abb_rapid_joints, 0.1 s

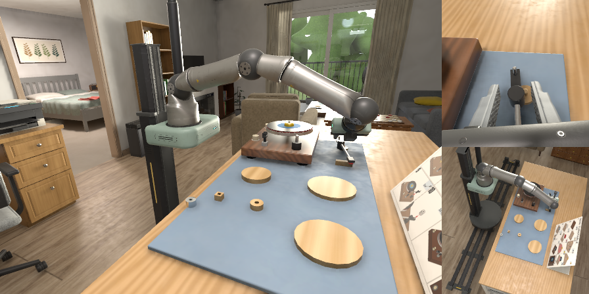R joints 16 72 14 47 37 86 60, 701 51 72, -15 81 -57, 98 18 0, 38. Torso joints 527. Base. Camera 668 -895 343, -42 84 -33, 90 43 -4
MoveAbsJ [16.0,71.5,14.2,47.3,37.5,85.7,59.7], vmax, fine, tool0;
g_MoveTo 38.1;
Set_torso [526.8];
Set_base [0.0,0.0,0.0];

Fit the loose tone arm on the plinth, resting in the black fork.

MoveAbsJ [15.7,72.0,14.3,48.3,37.6,84.1,58.6], vmax, fine, tool0;
